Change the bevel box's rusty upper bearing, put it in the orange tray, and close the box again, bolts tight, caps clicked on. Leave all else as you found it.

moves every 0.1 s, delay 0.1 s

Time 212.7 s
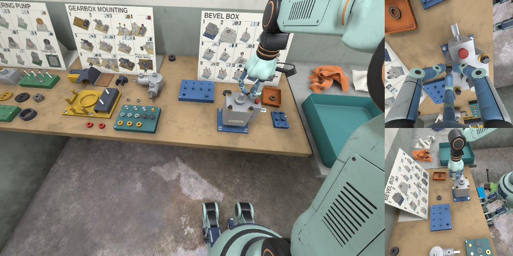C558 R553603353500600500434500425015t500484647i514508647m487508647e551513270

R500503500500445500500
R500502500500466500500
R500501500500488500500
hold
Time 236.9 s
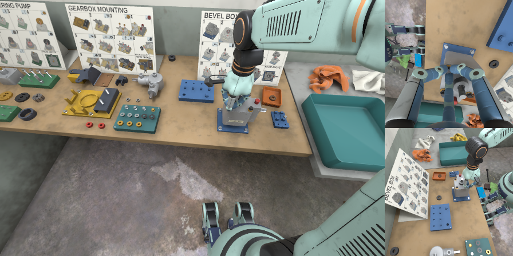C558 R533604336500600500559500581006t500489646i510505646m490506647e548508257

R500500500500560500500
R500500500500559500500
R500499499501560500500
R499499500501559500500
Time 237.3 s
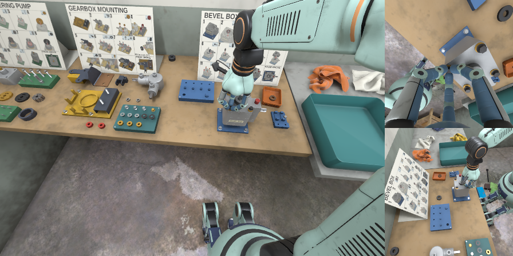C558 R533604336500600500600500504006t500489646i510505646m491506647e548508257

R499500500500559500500
R500500500500559500500
R500499500500560500500
R500499500500556500500m515487489
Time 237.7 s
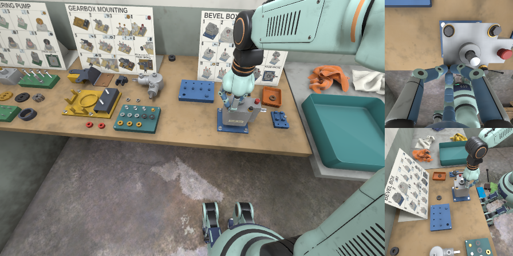C558 R533604336500600500566500425006t500489646i510505646m491506647e548508257

R500500500500535500500
R499500500501513500500
Rt500511494i488493492m513489491
Rt500510495i489494494m512490493
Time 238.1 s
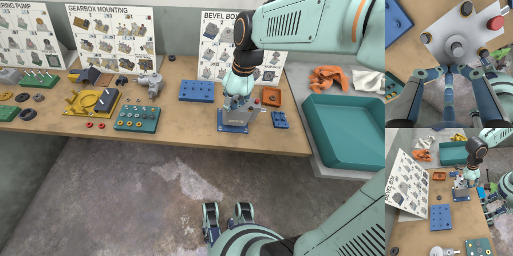C558 R533604336500600500539500408006t500489646i510506646m490505647e548507257

R500499500499499500500t500508496i491495495m509492494
R500498500500497500500t500503499i497498499m503497499
R500498500500492500500t500499500i501500500m499500500
R499497500500473500500t500497500i503501500m498501500
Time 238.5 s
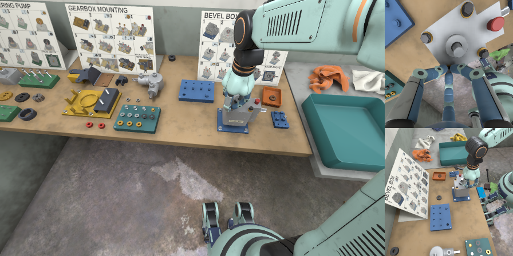C558 R533603336500600500545500410009t500487647i511506647m489506648e548507257

R499498500500452500500i502501499m498501499
R500499500500443500500
R501500500500441500500
R500500500500440500500m498501500
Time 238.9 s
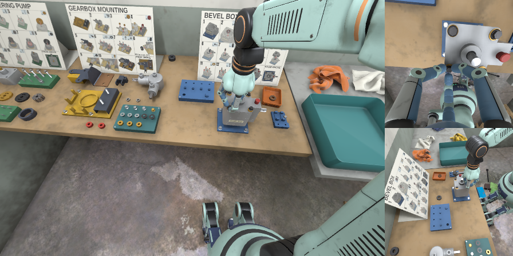C558 R533603336500600500595500468013t500485647i513507646m487507647e548507257

R500500500500441500500t500499500
R500500500500441500500i501501501m499501500
R500500500500440500500
R500500500500440500500
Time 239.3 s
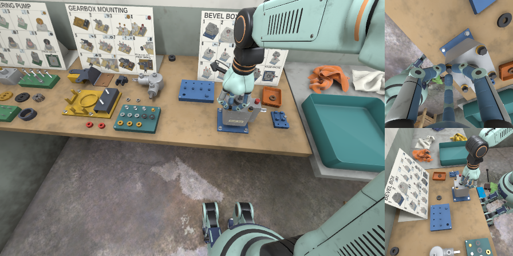C558 R533603336500600500584500554015t500484647i514508646m486508647e548507257

R500500500500441500500
R500500500500442500500
R500500500500441500500
R500500500500440500500
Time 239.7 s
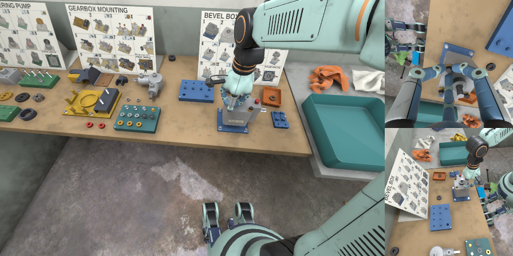C558 R533603336500600500511500599015t500484647i514508647m486508647e548507257

R500500500500440500500
R500500500500441499500
R500500500500440499500
R500500500500440500500
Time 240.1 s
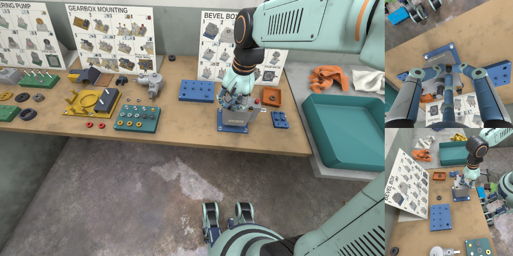C558 R533603336500600500438500579015t500484647i514508647m486508647e548507257

R500500500500440500500
R500500500500440500500
R500500500500440500500
R500500500500441499500
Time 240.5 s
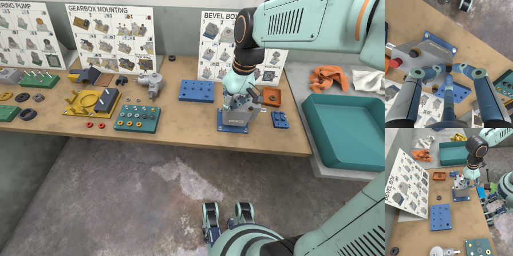C558 R533603336500600500400500499015t500484647i514508647m486508647e548507257

R500501500500441499500
R500502500500440500500
R500503500500445500500
R500502500500466500500
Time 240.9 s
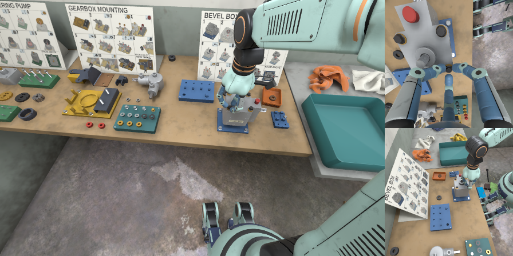C558 R533604336500600500444500417015t500484647i514508647m486508647e548507257

hold
hold
R500500500500500500500
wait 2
R500500500500502500500t500505500i496497500m504498500
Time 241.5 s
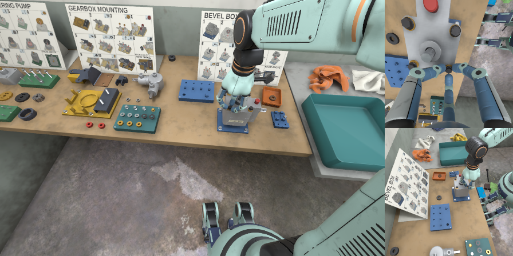C558 R533604336500600500454500411015t500484647i514508647m486508647e548508257

R500500500500508500500
R500500500500528500500t500505500i495497500m505497500
R500500499500548500500t500500499i499500500m505497500
R500500499500557500500t500504498i495498498m503498498
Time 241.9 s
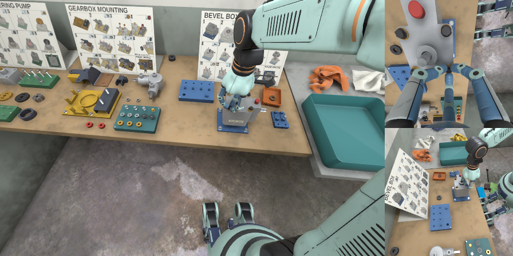C558 R533604336500600500423500436009t500487647i512506648m490506648e548507257

R500501500500560500500t500509496i489495494m509494494
R500501500500559500500t500514493i484492490m514491490
R500500500500559500500t500515492i483491489m516490489
R500500500500559500500
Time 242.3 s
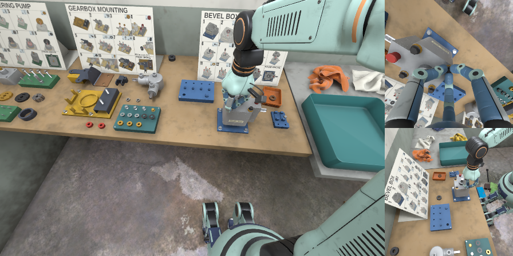C558 R533604336500600500402500519006t500489647i510506646m490506646e548508257

R500500500500560500500
R500500500500560500500t500513493
R500500500500559501500
R500500499500560501500
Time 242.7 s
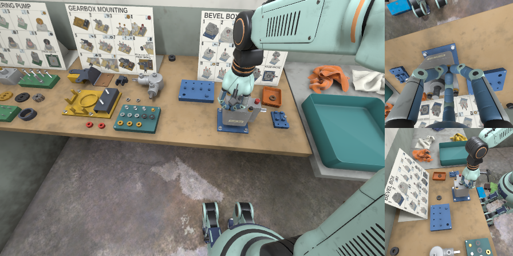C558 R533604336500600500453500588006t500489646i510505646m491506646e548508257

R500500499500560500500
R499500500500560500500
R500500500500560500500
R500499500500559500500
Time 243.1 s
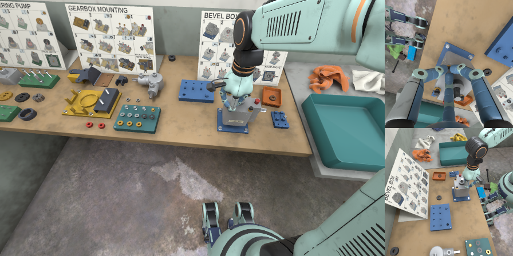C558 R533604336500600500540500592006t500489646i510506646m491506646e548508257

R500499500500559500500
R500500500500560500500
R500500500500560500500
R500500500500560500500
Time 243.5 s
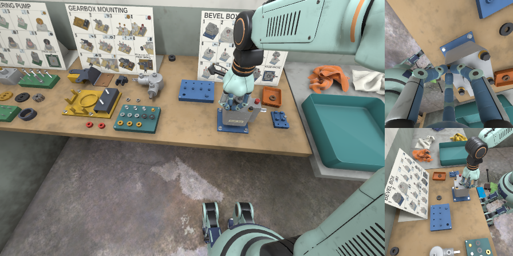C558 R533604336500600499597500526006t500489646i510506646m491506646e548508258

R500500500501559500500
R500499500501559500500
R500499500500559500500i485490490m515489489
R500500500500560500500
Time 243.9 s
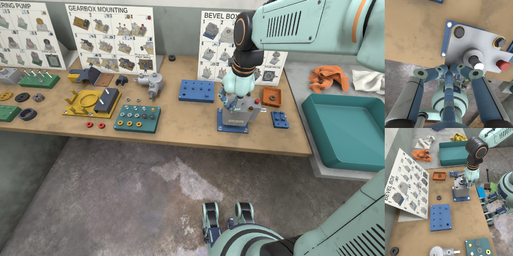C558 R533604336500600500582500442006t500489646i510505646m490506646e548508257

R500500500500557500500
R500499500500535500500
R500499500500513500500
Rt500511495i487492492m513491492
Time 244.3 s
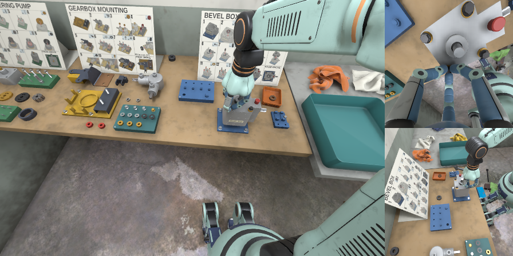C558 R533604336500600500540500408006t500489646i510505646m490506646e548508257

Rt500509496i489493494m510492494
hold
Rt500510495m511492493
Ri489493493
R500499500500499500500t500505498i494496497m506496497
R500499500500497500500t500499500i499500500m500499500
R500498500500483500500t500498500i502501500m498501500
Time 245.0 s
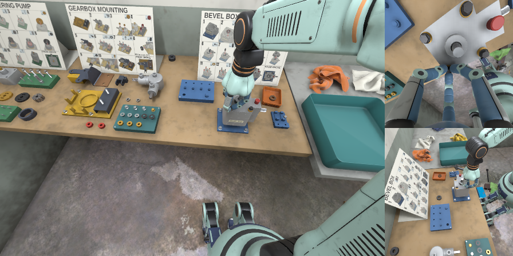C558 R533604336500600500541500409008t500488647i511506647m490506647e548507257

R499497500500461500500t500496500i503502500m497502500
R499498500500446500500
R500500500500441500500m498501500
R500500500500441500500
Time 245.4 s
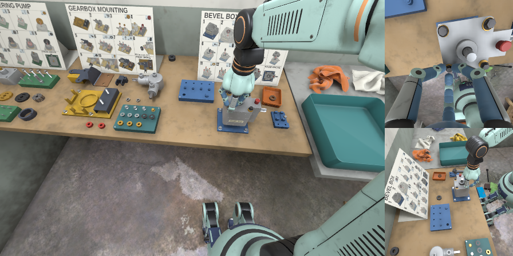C558 R533603336500600500586500449015t500484647i513508647m487507647e548507257

R500500500500441500500
R500500500500441500500
R500500500500441500500
R500500500500441500500
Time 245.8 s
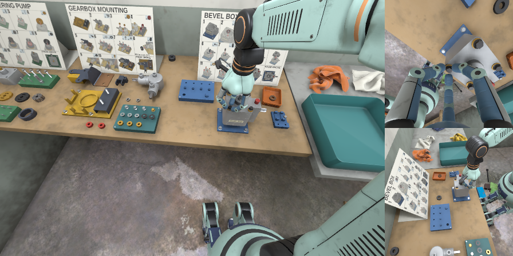C558 R533603336500600500594500534016t500483647i514508647m486508647e548507257

R500500500500441500500
R500500500500440500500
R500500500500440500500
R500500500500441500500
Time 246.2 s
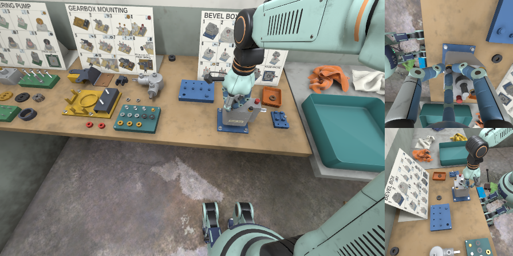C558 R533603336500600500532500595016t500483647i514508647m486508647e548507257

R500500500500440499500
R500500500500440499500
R500500500500442500500
R500500500500441500500
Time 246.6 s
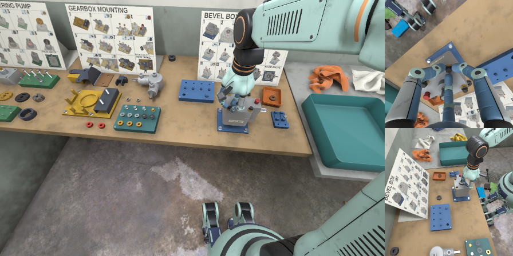C558 R533603336500600500446500584016t500483647i514508647m486508647e548507257

R500500500500441500500
R500500500500440500500
R500500500500440500500
R500500500500441499500
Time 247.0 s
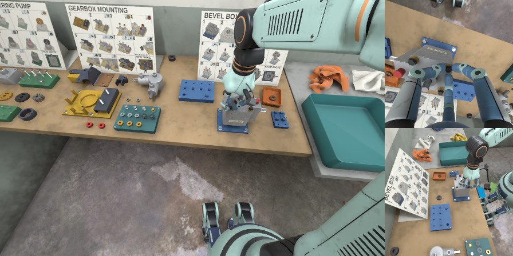C558 R533603336500600500401500512016t500483647i514508647m486508647e548507257

R500500500500440499500
R500501500500440500500
R500503500500440500500
R500503500500454500500
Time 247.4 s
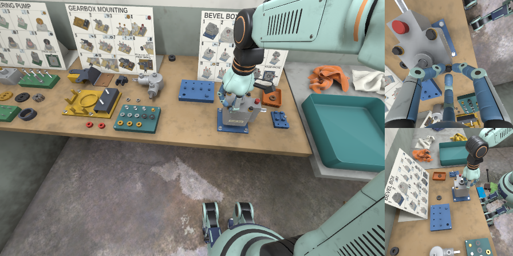C558 R533603336500600500429500429016t500483647i514508647m486508647e548507257

R500502500500478500500
hold
hold
hold
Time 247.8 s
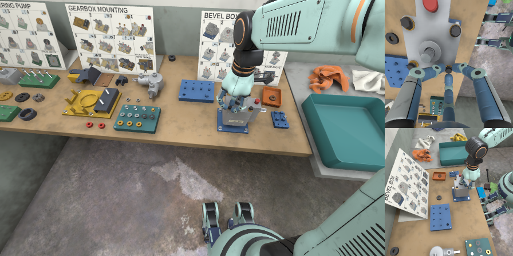C558 R533604336500600500454500411016t500483647i514508647m486508647e548508257

R500499500500502500500t500506500i494497500m505498500
R500499500500508500500
R500500500500526500500t500507499i494497499m505497499
R500500500500545500500t500503498i497498498m501499499
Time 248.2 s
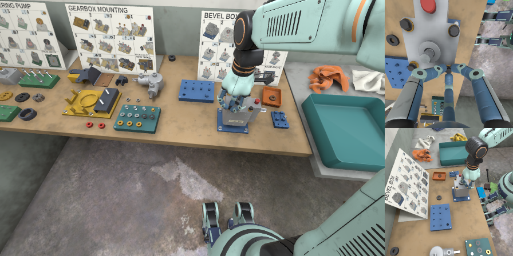C558 R533604336500600500445500416009t500487648i511506648m489507647e548508257

R500501500500554500500t500507497i491495495m507495496
R500501500500555500500t500512494i485492491m513492492
R500500500500555500500t500515492i481489488m517490489
R500500500500555500500
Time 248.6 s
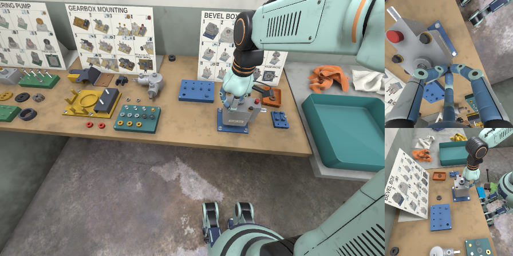C558 R533604336500600500402500480007t500488647i510506647m490506647e548508257

R500500500500556500500
R500500500500556500500
R500500500500556500500
R500500500500555500500
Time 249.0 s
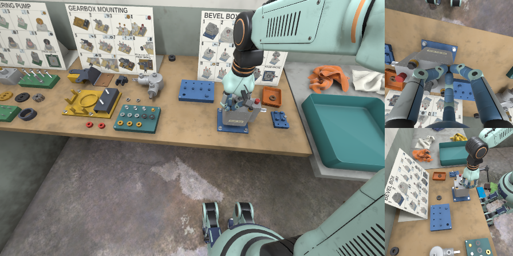C558 R533604336500600500414500551006t500489647i510505647m490506646e548508257

R500500500500555500500
R500500500500556501500
R500500500500556500500
R500500500500556500500
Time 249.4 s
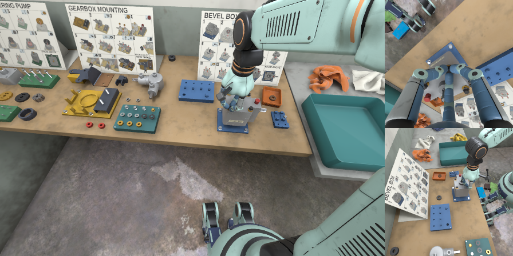C558 R533604336500600500490500599006t500489647i510505647m491506646e548508257

R500500500500557500500
R500500499500556500500i481491489m516489490
R500500500500555500500
R500500500500555500500
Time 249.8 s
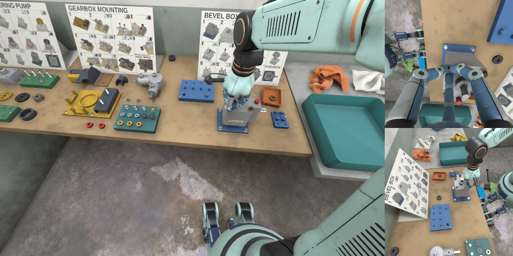C558 R533604336500600500567500574006t500489647i510506647m490506647e548508257

R500500499500556500500
R500500499500555500500
R500500499500546500500
R500500500500538500500
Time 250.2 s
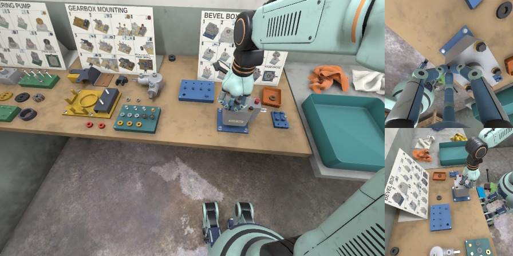C558 R533604336500600500599500511006t500489647i510505647m491506647e548508257

R500500500500533500500
R500500500500532500500t500510495i485495492m510490493
R500500500500532500500i484496492
R500500500500532500500t500511495i482496491m511488492
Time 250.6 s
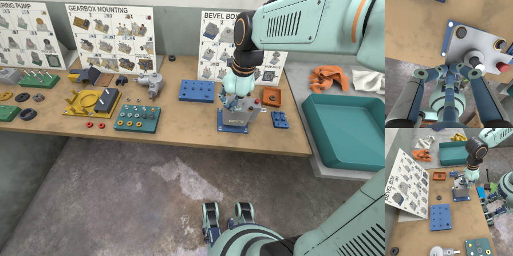C558 R533604336500600500589500454007t500488647i511503647m492508647e548508257

R500500500500532500500t500513493i479496489m511486490
R500500500500533500500t500514492i477496488m512483489
R500500499500533500500i477498488m512482489
R499500499500530500500m512482489
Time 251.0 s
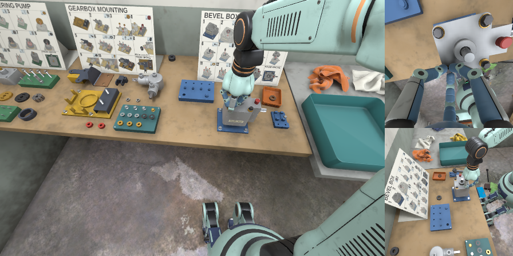C558 R533604336500600500556500417007t500489647i510502647m492509647e548508257

R498500499500519500500i479499489m512481489
hold
Ri478500489m511480489
hold
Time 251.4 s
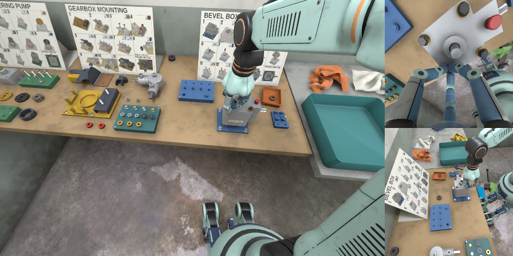C558 R533604336500600500536500407006t500489647i510502647m492509647e548508257

Rt500510495i485497492m511487491
R498499499500498500500t500504499i494500498m503494498
R498498499500493500500t500499500i501501500m499500500
R498497499500475500500t500497500i502502500m497501500
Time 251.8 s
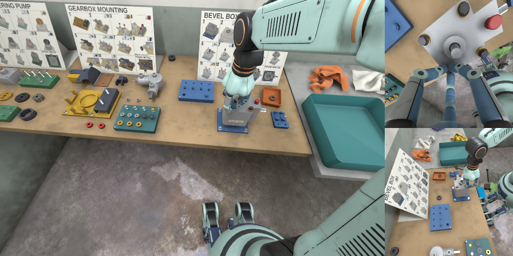C558 R533604336500600500538500407008t500488647i511502647m492510647e548508257

R499497499500457500500t500496499i503502499m496502500
R500498500500449500500
R500500500500447500500t500499500
R500501500500449500500i501503500m499499500
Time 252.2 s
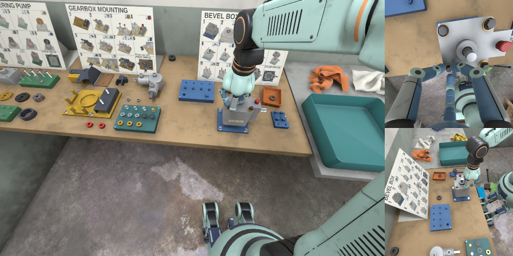C558 R533603336500600500580500439015t500484647i514504647m488511647e548507257

R500500500500449500500i500503500m499497500
R500501500500448500500i500503500
R500503500500452500500
R500503500499469500500i500501500
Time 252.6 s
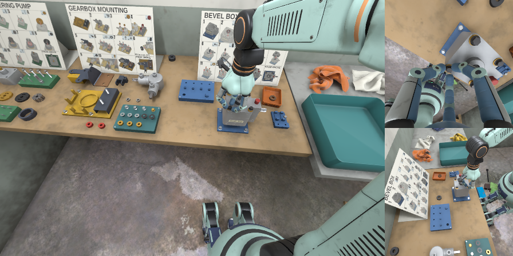C558 R533604336500600500598500521016t500484647i514507647m487509647e548507257

Rm500499500
R500500500500499500500
hold
Rt500506500i495498500m505497500
